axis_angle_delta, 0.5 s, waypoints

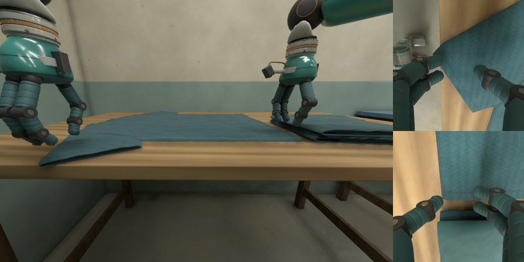R 536 -250 58, 0 -1 -100, 100 2 0, 39, tips 0 -29 146, 12 27 147, -12 27 147. L 423 256 51, 0 0 -100, 100 0 0, 39, tips 0 29 146, 12 -27 147, -12 -27 147. Base. Head 0 15. Camera 181 0 117, 97 0 -26, 0 -100 0

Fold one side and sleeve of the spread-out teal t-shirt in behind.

right position: -0.2 -0.3 -3.8; rotation: 0.00 0.00 -1.00 1.5; gripper: 3.9; thumb: 0.0 0.0 0.0; index: 0.0 0.0 0.0; middle: 0.0 0.0 0.0
left position: 0.2 0.0 -3.2; rotation: 0.01 0.03 -1.00 0.5; gripper: 3.9; thumb: 0.0 0.0 0.0; index: 0.0 0.0 0.0; middle: 0.0 0.0 0.0
base: 0.0 0.0 0.0
head: -0.1 0.0
